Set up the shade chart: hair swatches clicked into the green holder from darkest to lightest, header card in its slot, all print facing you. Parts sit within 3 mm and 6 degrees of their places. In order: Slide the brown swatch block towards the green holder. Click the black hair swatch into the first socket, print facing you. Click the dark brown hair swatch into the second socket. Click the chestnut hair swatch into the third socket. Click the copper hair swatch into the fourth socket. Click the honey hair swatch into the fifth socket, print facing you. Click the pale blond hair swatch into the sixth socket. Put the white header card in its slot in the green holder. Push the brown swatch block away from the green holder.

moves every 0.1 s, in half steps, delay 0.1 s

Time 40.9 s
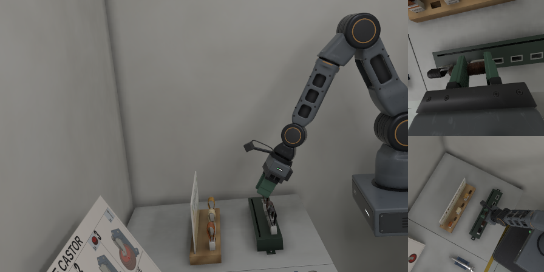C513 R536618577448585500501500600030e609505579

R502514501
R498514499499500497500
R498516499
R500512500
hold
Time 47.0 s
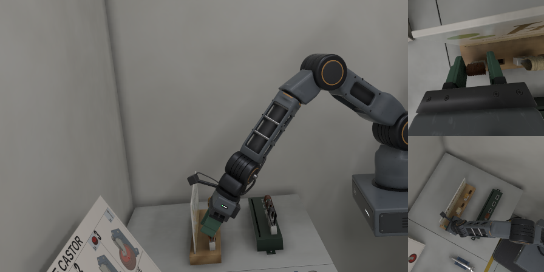C513 R492627541445583500499500600039e579529561

hold
hold
hold
R500496500
R501476498
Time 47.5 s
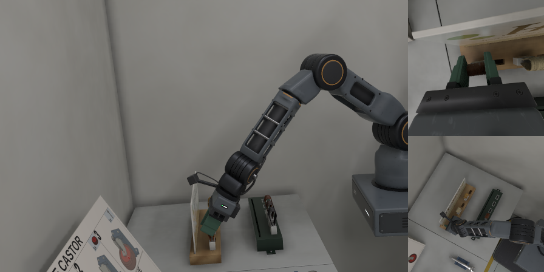C513 R492627541445583500499500600030e579529561

R504456500499500502500
R521446506
R541446516500500500500
R560454537501500498500
R573466559502500496500
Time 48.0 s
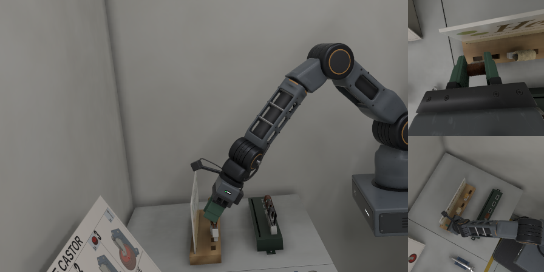C513 R497617543444583499499500600030e586521563

R570482583502498496500
R561496596
R557504601
R556504602500500500500
R558500603501502503500
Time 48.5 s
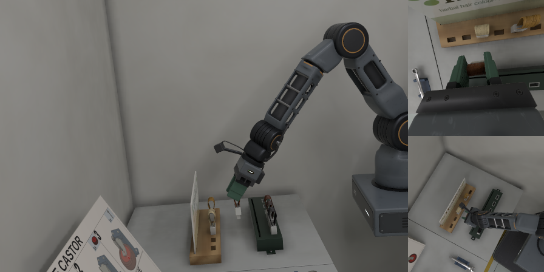C513 R514612564445584499498499600030e599510574

R557502601501504503500
R557508587501504503500
R555516568499504502500
R549524541500502500500
R540526518
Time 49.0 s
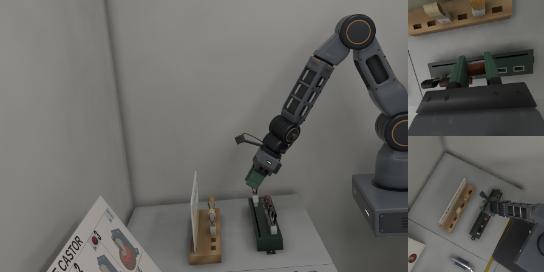C513 R529614587443582500500500600030e608506583

R521518506
R508506502
hold
hold
R506506496500500496500
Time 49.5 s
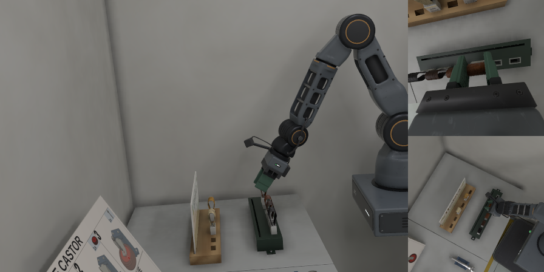C513 R535618590443582501500500600030e609506584

R514512494501498494500
R512514495
R501512498
R497514501499500497500
R497516501
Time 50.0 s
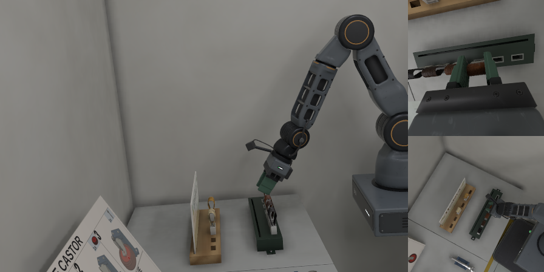C513 R537620589446584500500499600030e607506584

R500512500
hold
hold
R500500500
R500502500
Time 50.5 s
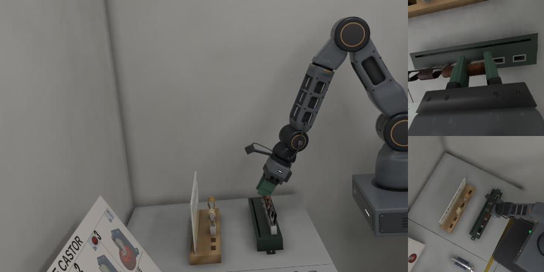C513 R536622589447585500500499600030e605507584

R500510500499498502500
R500520500
R500524500498498499500
R499520502
R502522501
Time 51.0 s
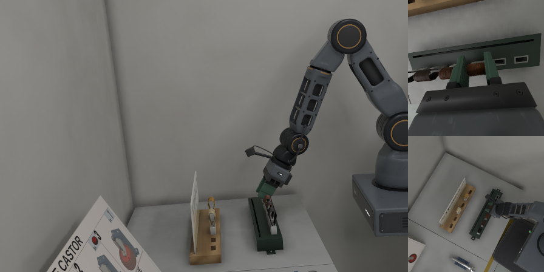C513 R536625589446584499499500600030e602508585

R500518500
R500506500
R500496500501500498500
R500492500
hold
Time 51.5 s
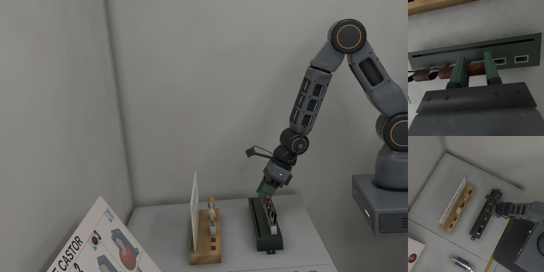C513 R536625589446584499499500600030e603508585

hold
R500492500500500500510
R500492500500500500509
hold
hold
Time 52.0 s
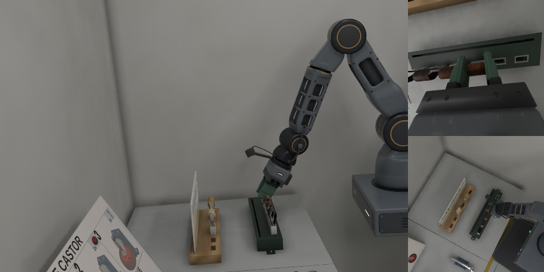C513 R536625589447584499499500600030e603508585

hold
hold
R500498500500500500500
R496476500500500504500
R491454500501502507500
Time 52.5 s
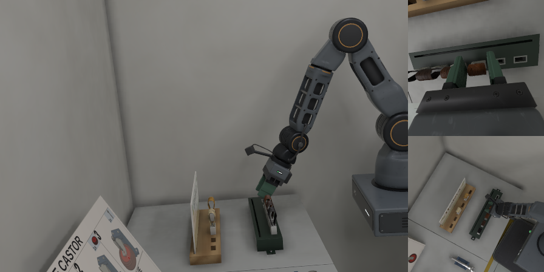C513 R536623589446584499499500600039e604508584

R487448500499502506500
R481456502499500506500
R477474502498500504500
R475490501496500500500
R473500500
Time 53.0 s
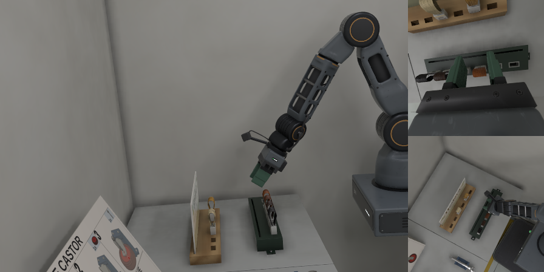C513 R531613589441581499499501600039e611505583

R474502503496500498500
R474502503497500496500
R474504503
R472504502499500497500
R472504502
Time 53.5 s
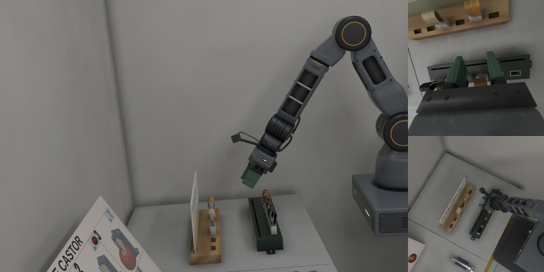C513 R524614590443582497499504600039e606507584

R470502503501500498500
R470502503
R470502501501502498500
R470504501503502499500
R468504502
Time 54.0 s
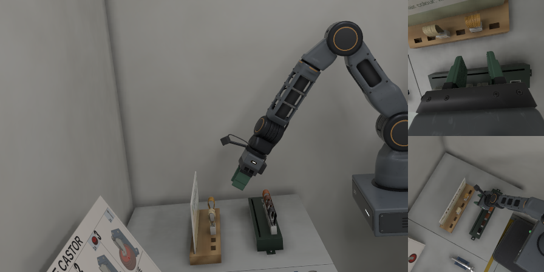C513 R516615590444583498500503600039e600510585

R465502502503502499500
R465502502504502500500
R470502503
R482500500
R493498501
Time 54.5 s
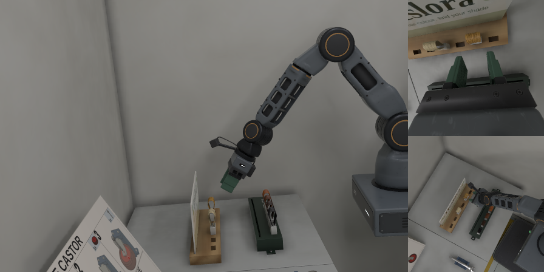C513 R508616591444583500501500600039e594513585

hold
hold
R481510497
R462520496
R450528497501500503500
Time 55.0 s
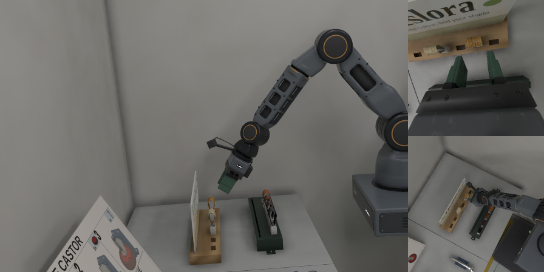C513 R505617590444583500501500600039e593514585

R452528498
R462528499500502500500
R471528499
R480528499
R485524499500500500500
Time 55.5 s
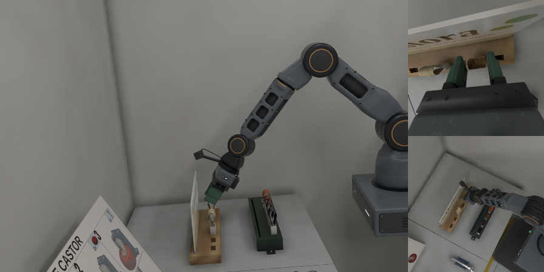C513 R495625590444583501502500600039e582523585

R491514500
hold
hold
R500498500500500500461
hold
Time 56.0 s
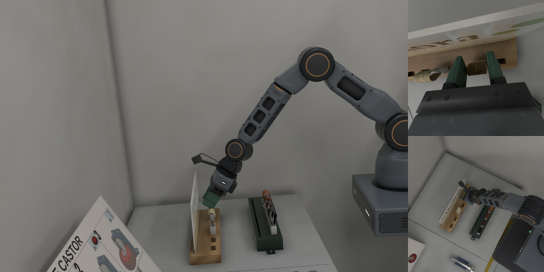C513 R493627590444583501502500600039e580526585

hold
R500500500
hold
hold
hold
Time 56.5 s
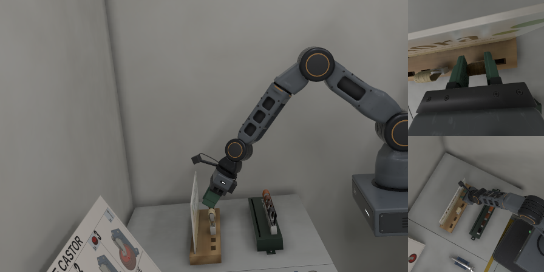C513 R493627590444583501502500600030e580526585

hold
R500496500
R500478500500498500500
R503460499
R512452499500494500500
R519452498501488498500
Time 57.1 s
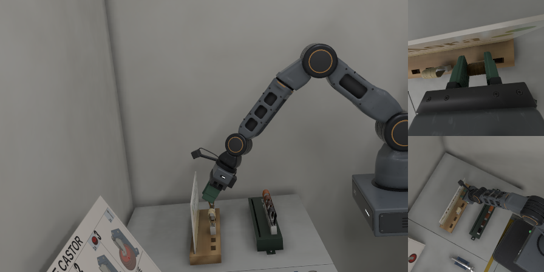C513 R494622590444583500500500600030e582523585

R523462498501482498500
R525472499501480498500
R527480500502476496500
R528482498502472496500
R527488500501468494500
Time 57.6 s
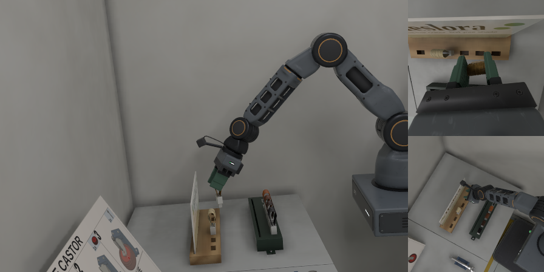C513 R501613589447584490479499598030e591516586

R523492503503464495500
R521496502502462496500
R521498502500462496500
R521498502499462497500
R521498504498462499500
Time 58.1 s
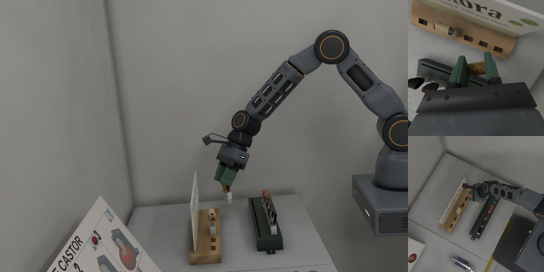C513 R507611590457586474447499585030e593515590

R521498502497462501500
R520498501497462501500
R520498501496462503500
R519498503498462504500
R520498501499462502500
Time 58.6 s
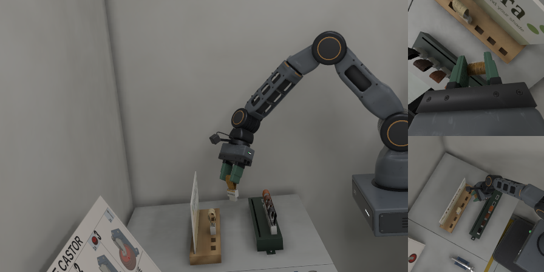C513 R512611590466585459423500564030e592515593

R520498501499462502500
R519500503499462502500
R519500503500462500500
R517500502500462500500
R518500500500462500500
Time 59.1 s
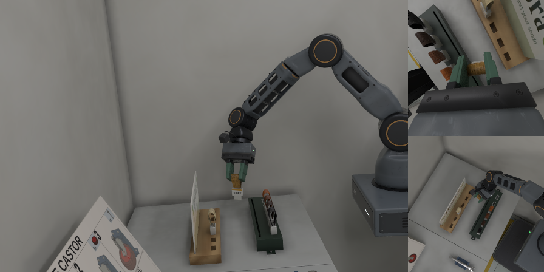C513 R517610591481584449406499533030e591517595

R519500503500462500500
R519500503501462498500
R519500503501462498500
R517500502500462500500
R518500505500462500500
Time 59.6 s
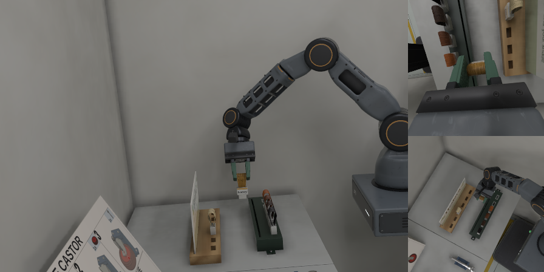C513 R522610591500584446400499498030e588520597

R517500506500462500500
R519500507500462500500
R519500507502462501500
R518500509503462499500
R518500509501462498500
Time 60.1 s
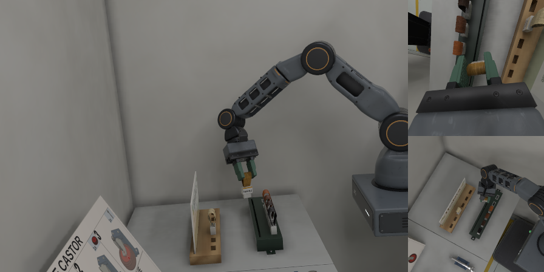C513 R527610593519584449407499464030e585522597

R518500509501462498500
R518500509500462500500
R518500509500462500500
R520500510501462498500
R520500510501462498500
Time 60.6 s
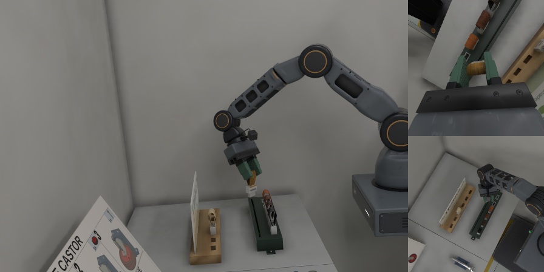C513 R532610596537584461428500431030e583524596

R521502508501462498500
R521502508503462499500
R521502508502462501500
R521500508502462501500
R521500511500462500500
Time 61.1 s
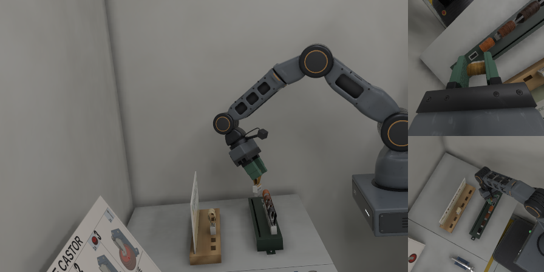C513 R537610598548584475453500412030e583524594

R521502511501464498500
R520502510501462498500
R521504508499462497500
R519510507500464496500
R515524505500472496500
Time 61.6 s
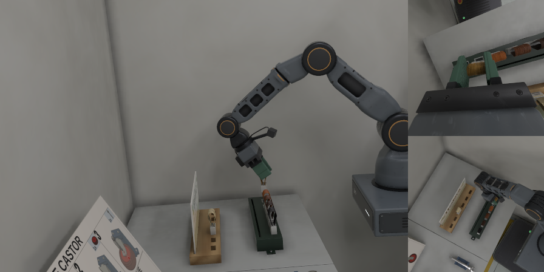C513 R543611601555583493486500401030e584522591

R510534503499480497500
R505524503500490500500
hold
hold
hold
